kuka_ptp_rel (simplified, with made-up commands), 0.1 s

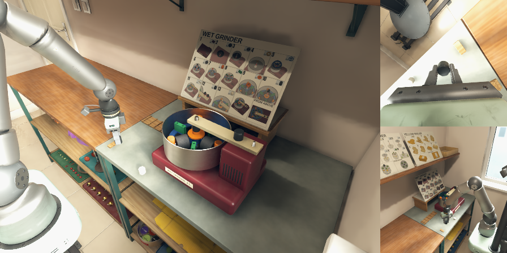R joints -46 24 -34 129 25 33 29, 410 107 914, 0 0 -100, 59 81 0, 29. Torso joints 537. Base. Camera 64 -556 1494, 62 50 -60, 63 -78 0

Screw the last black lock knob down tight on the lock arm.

PTP_REL {A1 -0.68, A2 -3.67, A3 -1.01, A4 -1.09, A5 -4.29, A6 3.61, A7 -2.45}
GRIP(0.2)
